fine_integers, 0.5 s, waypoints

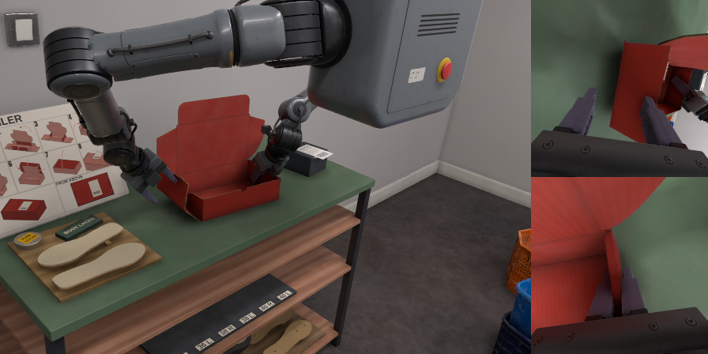R 471 -139 30, 55 -6 -83, -8 -100 1, 13. L 461 214 94, 17 -65 -74, -6 -76 65, 62. Base. Camera -555 872 707, 63 -65 -42, -68 -73 9
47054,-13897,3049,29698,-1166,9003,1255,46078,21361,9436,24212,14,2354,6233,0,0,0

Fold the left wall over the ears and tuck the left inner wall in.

46989,-13909,2456,29476,-1258,9219,0,46168,18313,8079,21595,279,1756,7966,-5,4,-2
